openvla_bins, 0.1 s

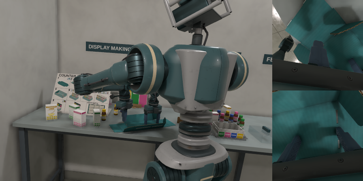R 104 214 1256, -7 97 21, 90 -3 44, 82. L -72 175 1147, -2 97 23, 58 -18 80, 0. Base. Camera 482, 7 -97 -21

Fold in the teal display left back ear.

128 128 128 128 128 128 189 134 129 107 123 127 129 0 128 128 128
